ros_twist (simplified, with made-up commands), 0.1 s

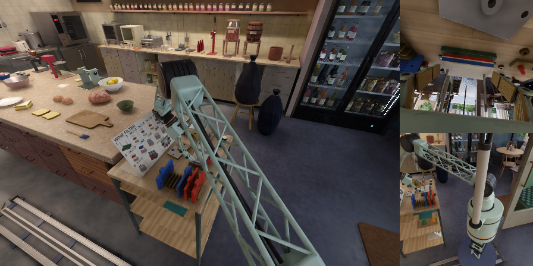R 840 -32 917, -45 -55 -71, 77 -63 0, 159. Base. Head -16 37. Camera 64 185 1666, 77 -23 -60, -28 -96 0

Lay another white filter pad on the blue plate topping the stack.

twist: {linear: {x: 0.000, y: 0.000, z: 0.000}, angular: {x: 0.00, y: 0.00, z: 0.00}}
gripper: {position: 0.166}
cmd_vel: {linear: {x: 0.000, y: 0.000}, angular: {z: 0.00}}
head: {pan: 0.00, tilt: 0.00}
